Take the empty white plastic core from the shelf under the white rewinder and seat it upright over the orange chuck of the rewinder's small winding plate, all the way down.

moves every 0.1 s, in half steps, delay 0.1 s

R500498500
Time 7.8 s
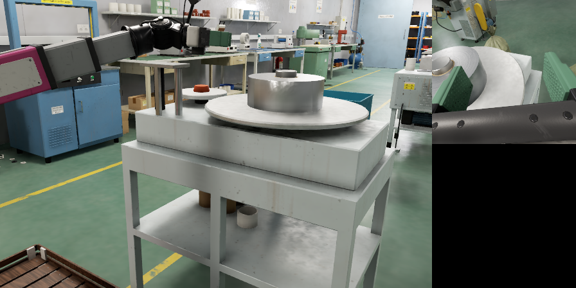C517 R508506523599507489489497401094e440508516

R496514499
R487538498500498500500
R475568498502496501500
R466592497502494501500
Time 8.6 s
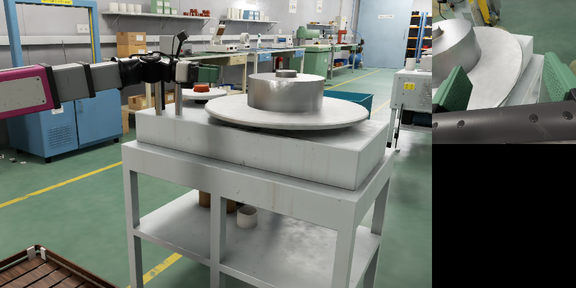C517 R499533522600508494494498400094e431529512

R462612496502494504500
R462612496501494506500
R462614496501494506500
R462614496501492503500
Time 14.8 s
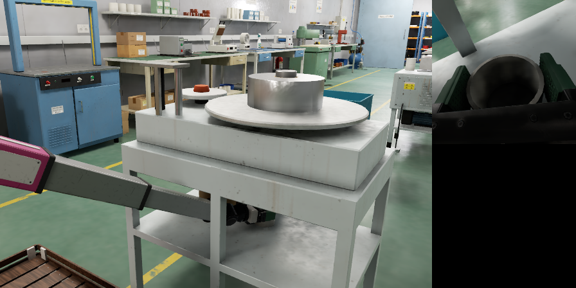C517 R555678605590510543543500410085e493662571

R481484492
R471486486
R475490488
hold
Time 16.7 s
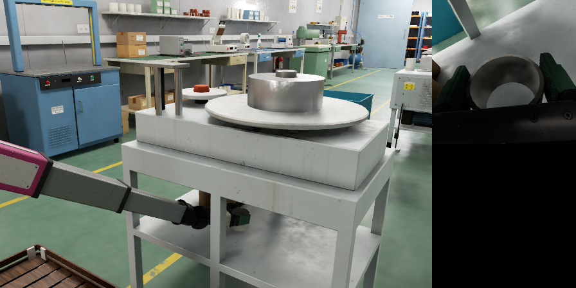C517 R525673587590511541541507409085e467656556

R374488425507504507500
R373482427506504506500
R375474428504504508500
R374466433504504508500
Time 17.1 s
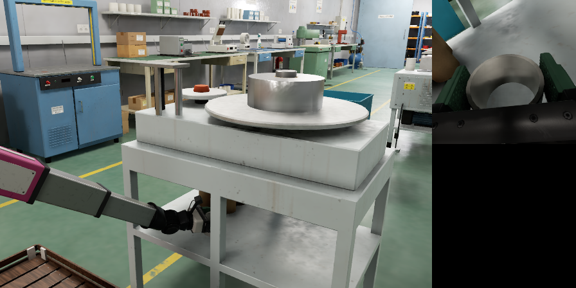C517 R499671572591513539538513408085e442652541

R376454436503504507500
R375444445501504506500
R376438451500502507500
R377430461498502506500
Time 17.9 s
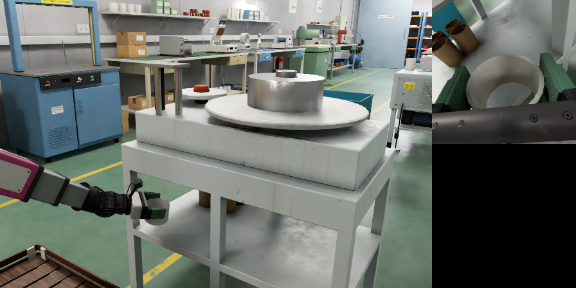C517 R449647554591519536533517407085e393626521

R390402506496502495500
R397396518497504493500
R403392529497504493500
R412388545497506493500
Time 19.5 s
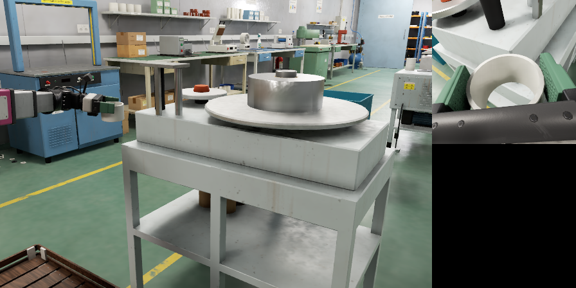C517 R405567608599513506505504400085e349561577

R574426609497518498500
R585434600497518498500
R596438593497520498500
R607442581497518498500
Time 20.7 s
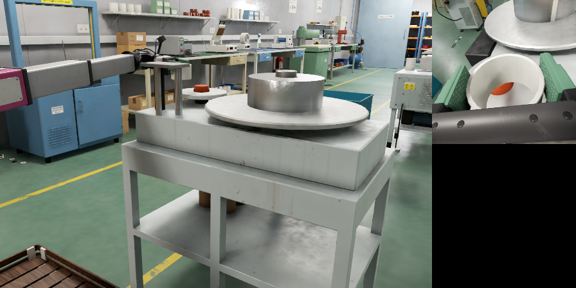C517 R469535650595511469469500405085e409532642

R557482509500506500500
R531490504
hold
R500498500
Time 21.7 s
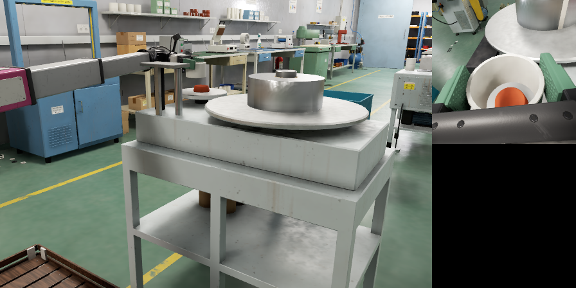C517 R483534651593511466466500406085e425531646

R517542497
R506544499
R501540498
R500534500
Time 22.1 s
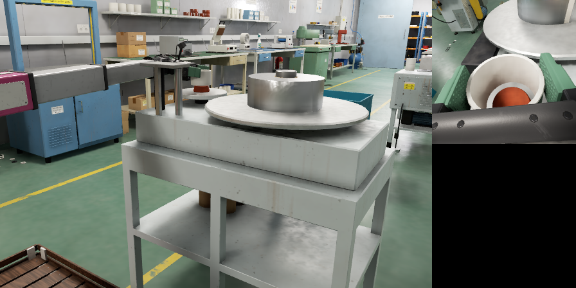C517 R487543650593510466466499406085e429538646

R500522500
R500516500
hold
hold
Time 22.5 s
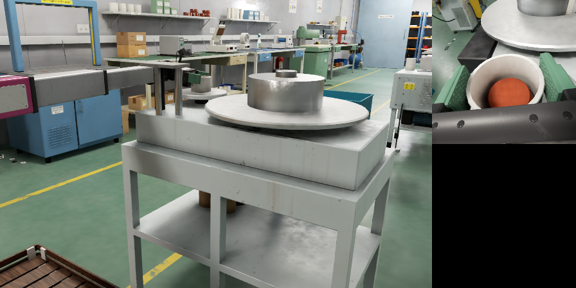C517 R487548650593510466466499406085e429544646

hold
R500500500500498500510
hold
hold
hold
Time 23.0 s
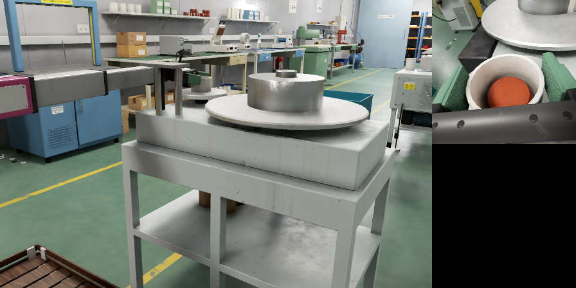C517 R487549650594511467466500406094e429544645

R491494503
R474484509
R449472519
R423462528
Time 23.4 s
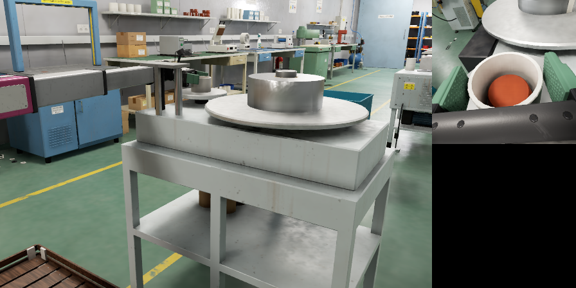C517 R485548651594510467466500406094e427543646

R407454534
R402450535
R412456530
R431466524
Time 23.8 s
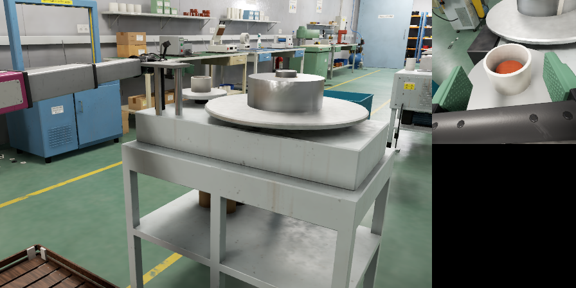C517 R468539657594511467466500406094e411535652

R458476515
R483488508
R496496502
hold
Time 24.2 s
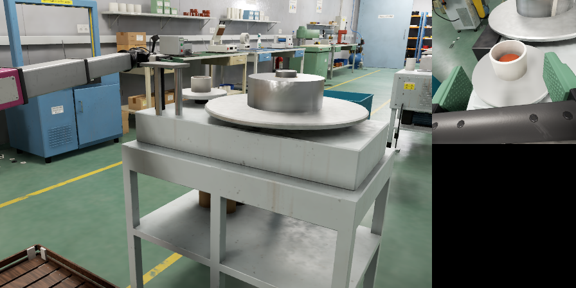C517 R458534661594511467466500406094e402531655

hold
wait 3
R504498498
hold
hold
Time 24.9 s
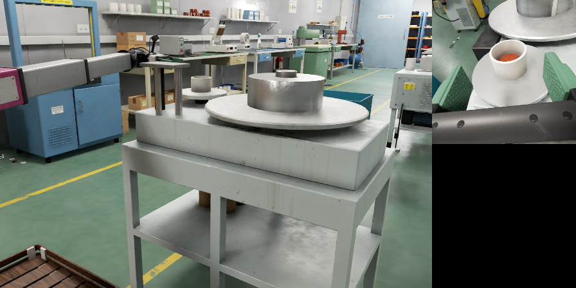C517 R458534661594510467466500406094e402531655

hold
hold
hold
hold
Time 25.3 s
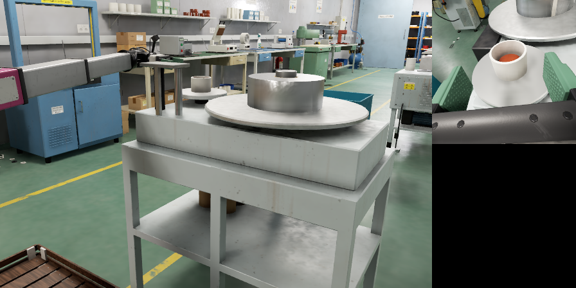C517 R458534661594510467466500406094e403531655

hold
hold
hold
hold
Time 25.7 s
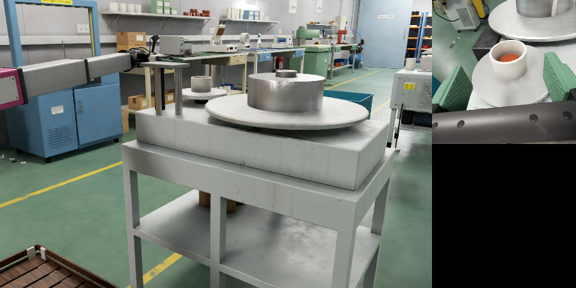C517 R458534661594510467466500406094e403531655

done
